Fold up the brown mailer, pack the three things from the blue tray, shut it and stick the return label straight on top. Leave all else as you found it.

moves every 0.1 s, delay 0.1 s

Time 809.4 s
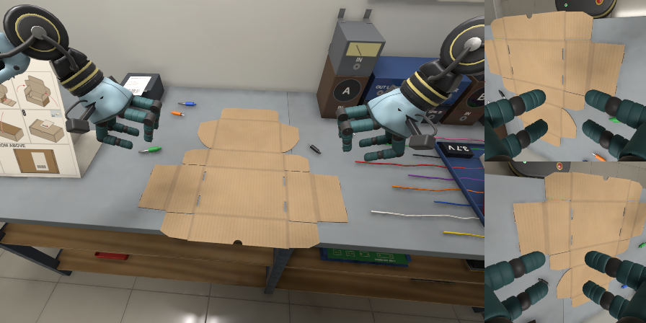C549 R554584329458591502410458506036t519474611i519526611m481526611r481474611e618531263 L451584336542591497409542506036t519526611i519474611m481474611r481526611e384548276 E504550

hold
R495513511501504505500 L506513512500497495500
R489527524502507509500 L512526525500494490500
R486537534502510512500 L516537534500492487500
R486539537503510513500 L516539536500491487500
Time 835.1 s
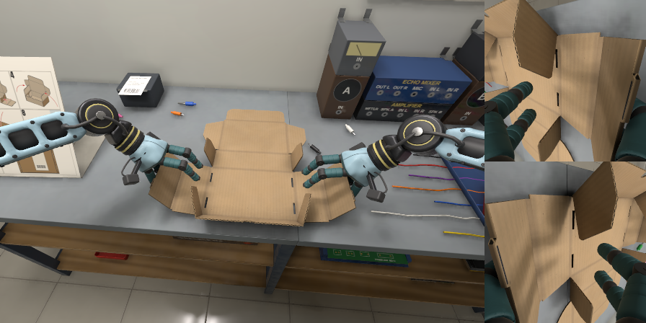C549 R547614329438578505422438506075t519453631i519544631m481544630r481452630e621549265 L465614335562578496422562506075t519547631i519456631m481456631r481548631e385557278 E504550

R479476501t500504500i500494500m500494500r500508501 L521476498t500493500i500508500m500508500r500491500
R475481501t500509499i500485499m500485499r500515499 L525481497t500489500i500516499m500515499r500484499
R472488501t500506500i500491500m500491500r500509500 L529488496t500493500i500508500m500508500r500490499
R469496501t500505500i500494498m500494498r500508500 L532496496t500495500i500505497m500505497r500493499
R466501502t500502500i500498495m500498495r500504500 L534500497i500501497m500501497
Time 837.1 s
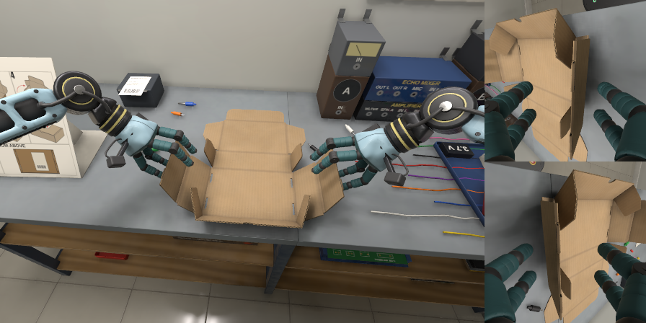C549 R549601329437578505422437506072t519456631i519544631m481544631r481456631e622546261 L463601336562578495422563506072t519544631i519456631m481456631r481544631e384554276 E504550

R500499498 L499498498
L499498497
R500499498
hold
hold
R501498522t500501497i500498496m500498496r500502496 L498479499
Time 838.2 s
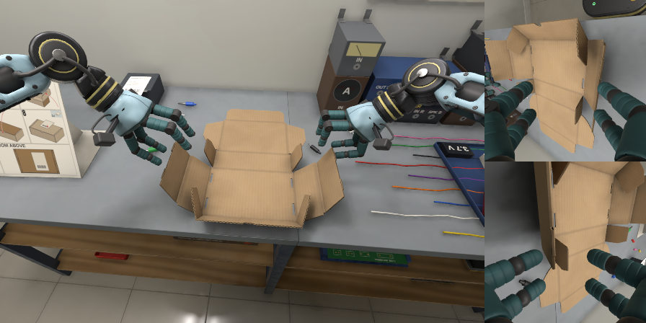C549 R549600353437578503422437505041t519471613i519529614m481529613r481471614e610546280 L466584334555583496417555505072t519544631i519456631m481456631r481544631e386547279 E504550

R474509552506501500500t500502497i500498497m500498497r500502497 L551494492502500523500
R465514546506501500500t500505497i500492496m500492496r500508496 L556503492502500525500
R459523536506501499500t500510494i500486492m500486492r500514492 L553514493502500524500
R459531526t500500499i500501499m500501499r500499499 L545524493502500522500
R465542513 L532536494502500519500
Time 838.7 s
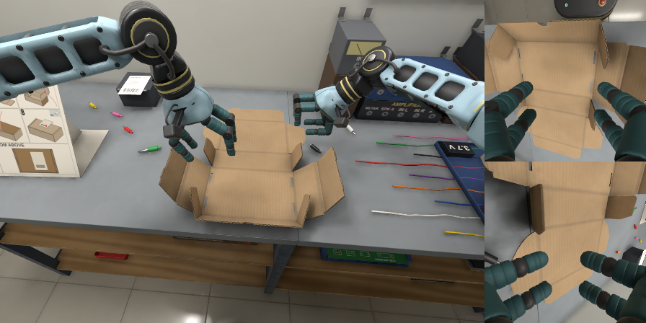C549 R534607372437577508422437501023t519479609i519519609m481518608r481482609e589552295 L488587331521598498402521506072t519544631i519456631m481456631r481544631e408537297 E504550

R473547504500502500500 L522546495502500515500
R484536499 L514555496502500512500
L510559497501501509500
L506562497501500506500
L505560498501500504500
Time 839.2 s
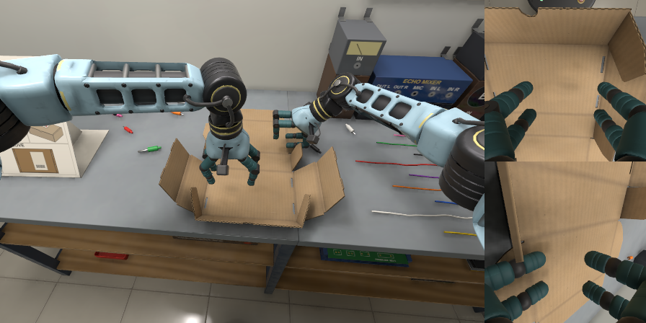C549 R527620374437577508423437502036t519474611i519526611m481526610r481474611e582559297 L495611330502600499400502507072t519544631i519456631m481456631r481544631e423542305 E504550

L502547498
L500531498
L499521499
R499499498 L499516499
L499511499
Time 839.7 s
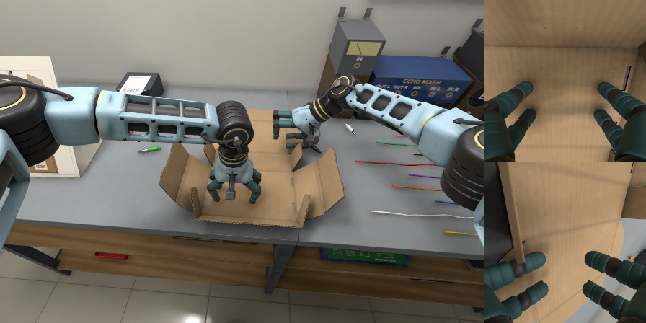C549 R527620374437577509422437502036t519474611i519526611m481526610r481474611e582559297 L496624330500600500400500507072t519544631i519456631m481457631r481544631e426548306 E504550

Lm500499500
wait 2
Lt500499500
hold
Lm500498501
R500500501 Lt500498501
R500500502 Li500499501r500499501
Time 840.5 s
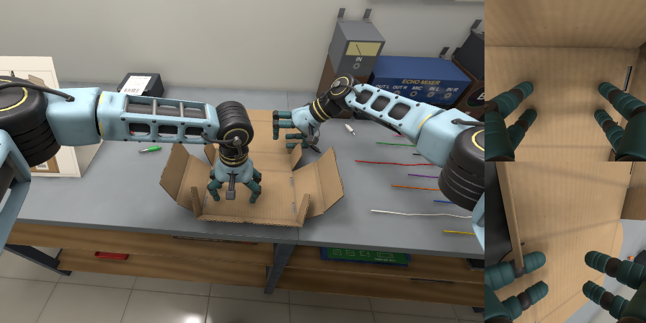C549 R527620374437577509422437502036t519474611i519526611m481526610r481474611e581559298 L496624331500600501400500507072t519545631i519456631m481457631r481544631e426549307 E504550

hold
Lm500497501
hold
Lm500497500
hold
R500500497
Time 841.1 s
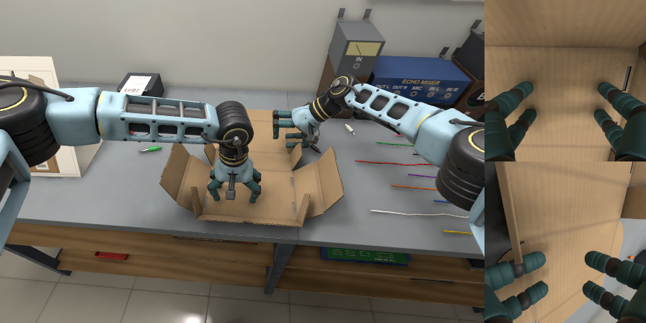C549 R527620375437577509422437502036t519474611i519526611m481526610r481474611e581560298 L496624331500600501400500507072t519544631i519456631m481456631r481544631e426549307 E504550

R500501492499499500500e507494497 Lt500498501
R500497488
R500490488 Lm500497500
R499484488500500499500 Lt500498500
R498481487501500499500
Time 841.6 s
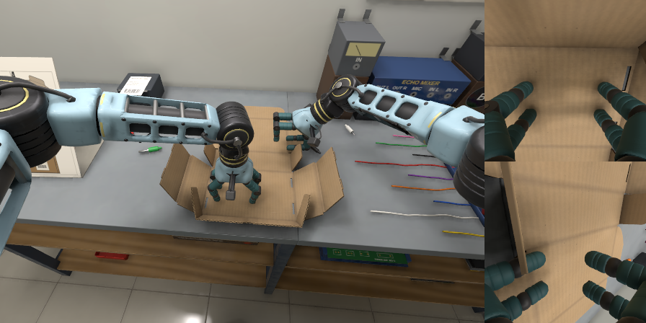C549 R527618371438578508422437501036t519474611i519526611m481526610r481474611e586556296 L496625331500600500400500507072t519544631i519456631m481456631r481544631e426549307 E504550

R497479484503500500500
R497479481505500500500
R497481477508500500500 Lm500497500
R496483474511501499500
R495487472515501499500
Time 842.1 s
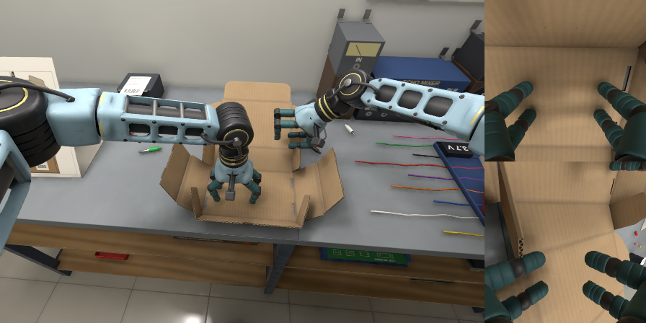C549 R526609363439577516421439495036t519474610i519526611m481526610r481474611e598547290 L496625331500600500400500507072t519544631i519456631m481456631r481544631e426549307 E504550

R495491471518500499500
R495495471520500499500
R496499472521500499500t500499501 Lm500497500
R496502474521500499500e513479482
R496504475518500500500t500498501e510486486
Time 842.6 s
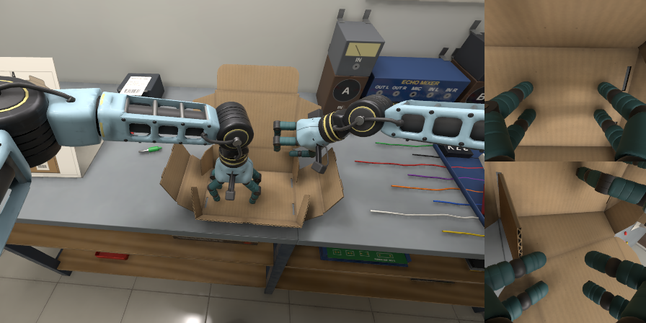C549 R525606353441571538420445478035t519475610i519526611m481526610r481474611e606540282 L496625331500600500400500507072t519544631i519456631m481455631r481544631e426549308 E504550

R495506476514499501500e511499488
R495508478506499502500e509507492 Lt500497501
R495511482497500502500e506508496 Lm500499500r500500499
R498511489487501501500t500498501e499502502 Lr500500499
R499510494480501502500e497506505 Lm500500501r500500499
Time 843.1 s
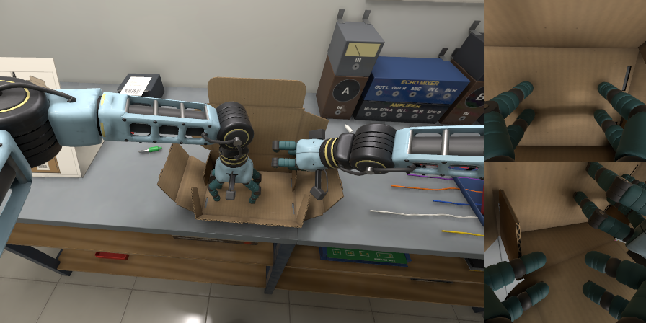C549 R523608343441567544420447473035t519475610i519526611m481526610r481475610e610538278 L496625331500600500400500507072t518544631i519456631m481454631r481544631e426549308 E504550

R499508498474500502500t500497502e496513508 Lm500500501r500500501
R498508497469500504500r500498501 Lm500501500r500500501
R498507495468499504500
R497506493470499504500t500495503r500499500
R497504494478499504500 L498494499t501497500m500502500
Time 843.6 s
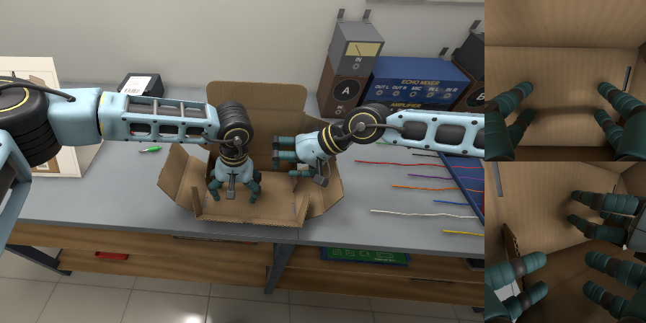C549 R523610341439578512421439499037t519473612i519526611m481526610r481475610e607543282 L496625331500600500400500507072t518544631i519456631m481454631r481544631e426549308 E504550

Rt500499500r500499501 L496472497
Rt500501499r500497503 L497452491e490474495
Rr500495504 L498444483t500501500
R498503497499500501500t500501499r500493505 L501453473t499502500i500501500
Rr500493505 L504466463
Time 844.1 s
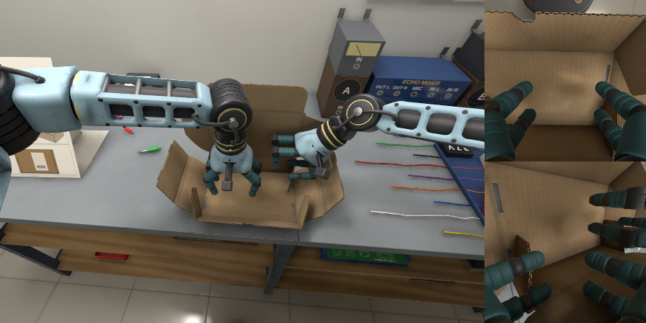C549 R523611339438578504422438505037t519473611i519526611m481526610r481477608e606544283 L495608325500600501400500506071t519542631i519455632m481456631r481544631e422540305 E504550

Rr500492505 L508480453499501500500e508452488
Rr500491505 L510490446t500501500e527417474
Rr500491506 L510499446e544404461
Rr500490506 L511507450e554420457
Rr500490506 L513518459e559447462
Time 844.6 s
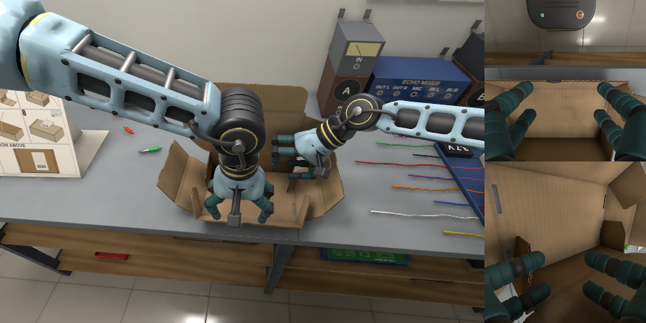C549 R523610339438578504422438505037t519473611i519526611m481526610r481476609e606544283 L500604303500600501400500508072t518544631i519456632m481456631r481544631e435509294 E504550

R499504499r500490505 L518531471499499500500e563474474
Rr500489505 L518534485e557493485
L514524502e537501494
Rr500489505 L507509514e516503499
Rr500488505 L502501521e503505504
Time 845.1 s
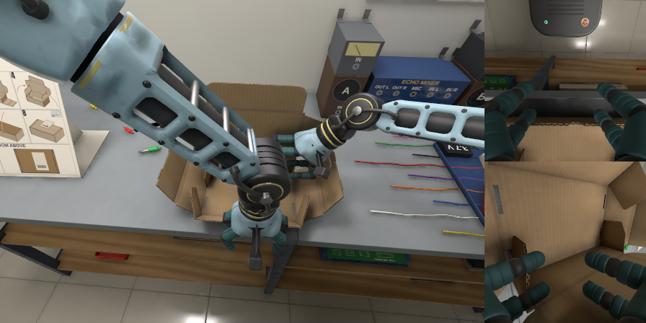C549 R522610339438578504422438505037t519473611i519526611m481526610r481475610e606544283 L507614298499600500400499507072t518544631i519456632m481456631r481544631e456504287 E504550

L500498524
Rr500488505 L501498524
R499505497r500488505 L501499521
R498504491
R498504485 L500500506
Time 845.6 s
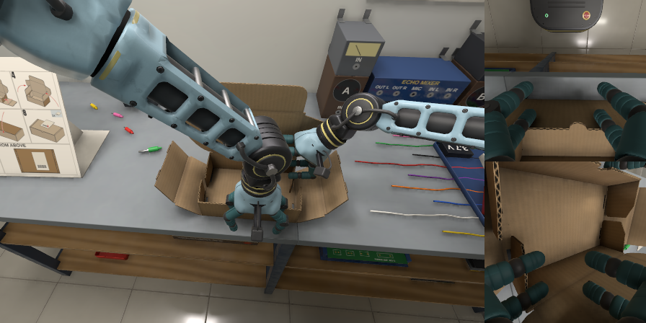C549 R523610339438579505422438505037t519473611i519526611m481526610r481474611e606544283 L507614307500600500400500507072t518544631i519456632m481456631r481544631e455506289 E504550

R497505481 L500500501
R497505481
R498506486
R499506490
Lm500499500
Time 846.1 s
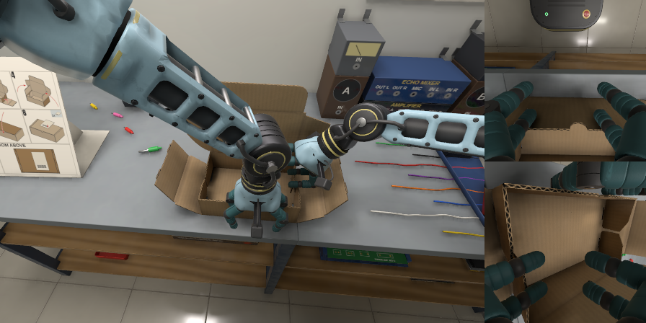C549 R522611332438578504422438505037t519473611i519526611m481526610r481473612e609543280 L507614308500600500400500507072t518544631i519456632m481456631r481544631e455506290 E504550

hold
hold
R500506500r500491503
R500507500
R500508500r500492502
hold
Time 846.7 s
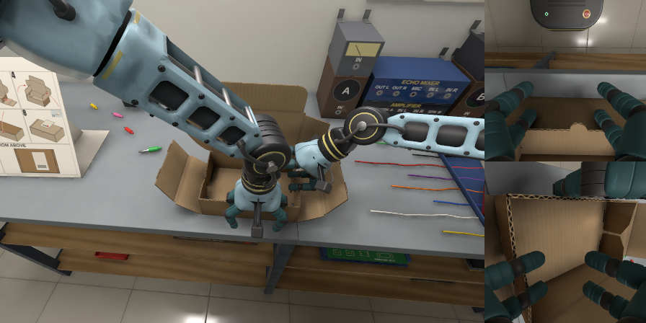C549 R522611332438578504422438505036t519474611i519526611m481526610r481474611e609543281 L508614308500600500400500507072t518544631i519456632m481456631r481544631e455506290 E504550

Lm500498500
Rr500490504
hold
hold
Rr500489504
Rr500489505 L500500501
hold
Rt499498501
Rr500488505 L500501501
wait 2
L500500501
L495499496
Rr500487505 L487499487500501500500
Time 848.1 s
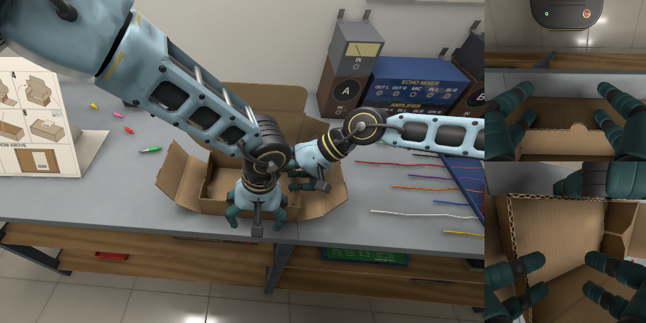C549 R522612332439579504421438505036t518474611i519526611m481526610r481474610e609543281 L508614308500600500400500507072t518544631i519456632m481456631r481544631e455506290 E504550

Rt501498501 L471498485499502496500t500493491i500510486m500512485r500488485
L452497489499502489500t500486482i500513483m500515483r500486482
L441497496498501483500t500486483i500514483m500515483r500487483
Rr500487505 L441498498497500481500t500490487i500510487m500509488r500491488e405509494
L446498499497500482500t500498499i500506497m500505497r500495498e385538494
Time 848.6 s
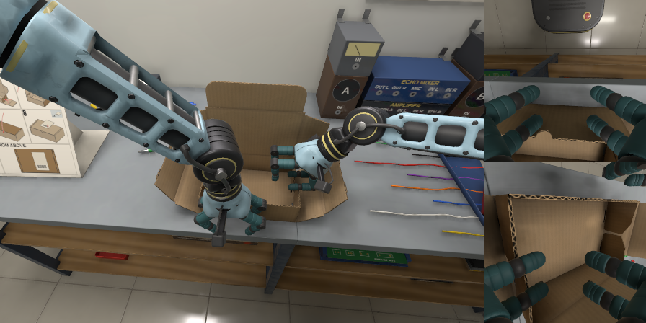C549 R522612332439579504421438505036t519474611i519526611m481526610r481474610e609543281 L491613304515599499402515509044t519530615i519469616m481470616r481530615e430502286 E504550

Rr500487505 L448499500498500483500t500498497i500503496m500503496r500497496e373568482
L446501503498499483500t500496498i500506497m500506497r500494497e377589461
L442503506498499482500t500498497i500500498m500501498r500500498e397600437
L438504508498499481500t500496498i500506497m500506497r500494497e424602419
Rr500487505 L438505510498500481500t500501500i500498500m500498500r500502500
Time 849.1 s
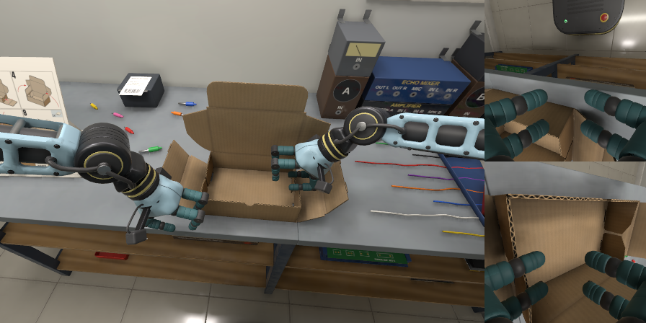C549 R523612332439579505421439505037t519473611i519526611m481526610r481474611e609543280 L470612305540591497409541508033t519525611i519476611m481476611r481524611e387530274 E504550

L440506512498500481500t500501500r500502500e477565435
L449506520498500483500
Rt500499501 L462506530498500486500
Re500506502 L479505542498500490500e505486529
Re500505501 L496504553499500494500e511483549
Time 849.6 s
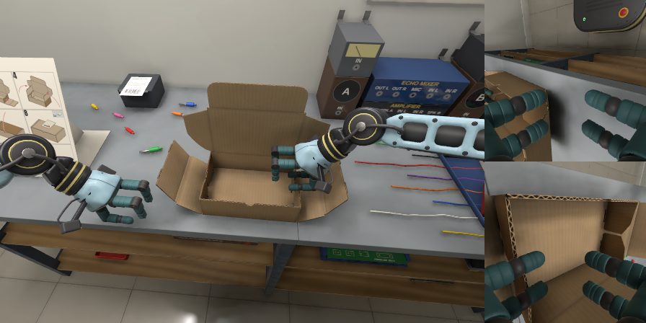C549 R523612332439579505421439505037t519473611i519526611m481526610r481473611e609543281 L445614314567574494426567507036t519526611i519474611m481474610r481526611e375554253 E504550

L512503558499500496500e517488558
L522502560e524491560
Rt499499500 L522501548e523494548
L515500528501499499500
hold
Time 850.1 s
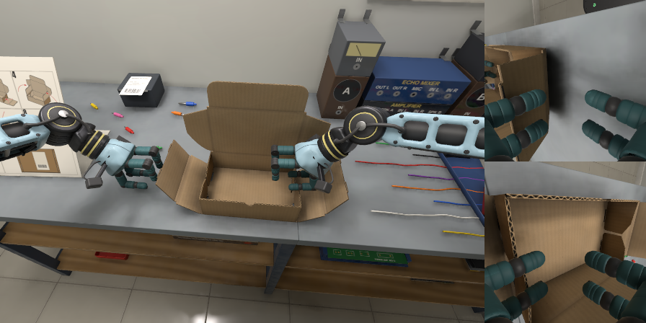C549 R522611332439579505421439505037t518473611i519526611m481526610r481473611e609542281 L450614337570571492430571506036t519526611i519474611m481474610r481526611e384549276 E504550

L502499502501499500500
L500500501
Rr500488505
Rt501499500
L513498499
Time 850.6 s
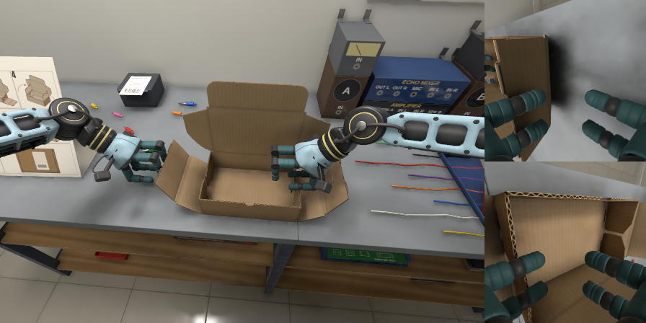C549 R522611332439579505421439505037t518473611i519526611m481526610r481473611e609542281 L451614339571570494430571507036t519526611i519474611m481474610r481526611e384549276 E504550

L535496497500500499500
L554494495
L560493494
L557493494500500501500
L551494495500500505500
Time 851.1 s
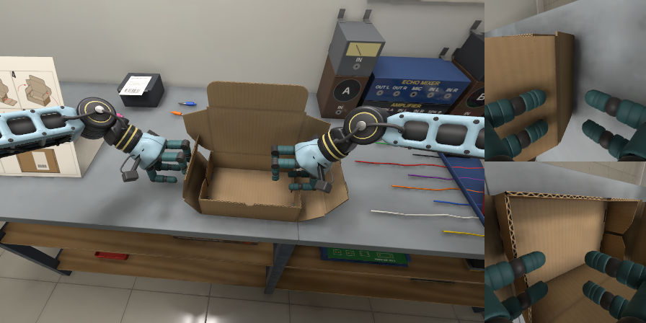C549 R522611332439579505421439505036t519474611i519526611m481526610r481473611e609542281 L471612337571570494430571506036t519526611i519474611m481474610r481526611e389547283 E504550

L541500495501500515500i500499500e529474527
L528508496503500529500e539465530
L515515498504500538500t500490498i500510499m500510499r500490498e546464530
L505520500504500541500m500511499e551472529
L498521501504499534500i500504500m500502500
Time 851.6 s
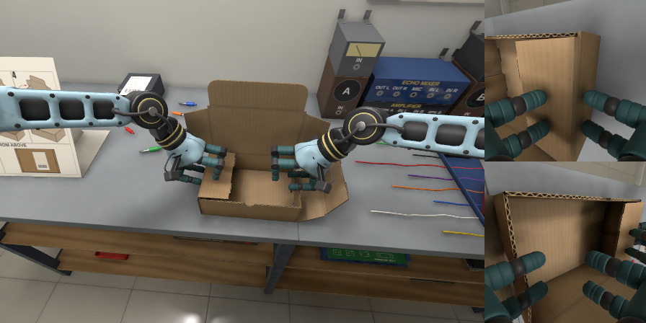C549 R522612332439579505421439505036t519474610i519526611m481526610r481473611e609542281 L481616336537593496408537508025t519520610i519479610m481480610r481521610e405535296 E504550

L495521502503499522500t500498498i500503497m500503498r500497498
L495520502505500510500i500502497m500502497r500498498
L495517501510500500500e492507498
L495512501517501491500t500498499i500504498m500504498r500497498e471516488
Rt500498501 L496508500522504483500t500497499i500505499m500504499r500497499e454528478
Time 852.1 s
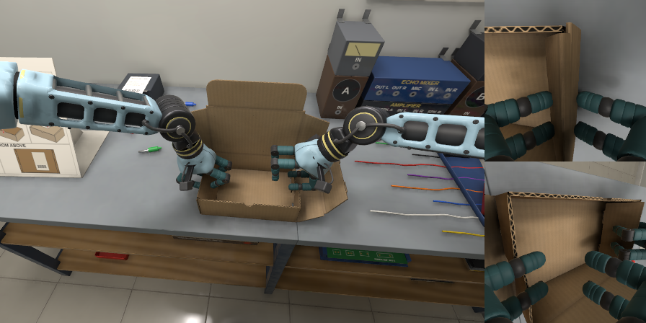C549 R522612332439579505421438505036t519474610i519526611m481526610r481474611e608542281 L479623337523597508403522511020t519518608i519482607m481483607r481517607e408534298 E504550

L497506500525506477500t500497499i500505499m500504499r500496499e446540469
Rr500488504 L497505499522506479500t500498499i500506499m500504499e452543468
L496504499514504486500i500507497m500504498r500496498e471528478
Lt500499500i500509497m500504498r500495498e487512489
L497504500t500498500i500510495m500505497r500495497
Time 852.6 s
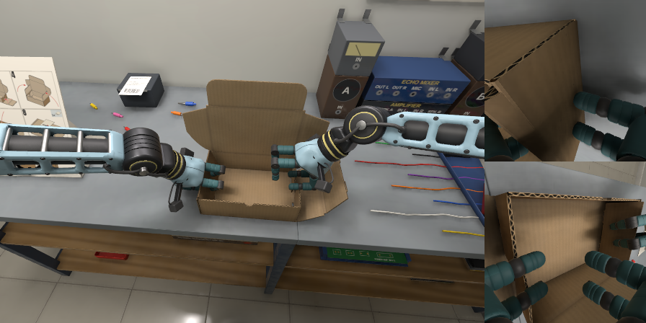C549 R522612332439579504421439505036t519474611i519526611m481526610r481473611e609543281 L480624337546583530412540525018t519515606i519480608m481484607r481515607e393547288 E504550

Li500511495
R499500500500500500500 L500500500500500500500i500511494m500506496r500494497
Lt500498499i500512493r500494496
Lm500507495r500493496
Rt499500500 Lt500497498i500512492r500492495
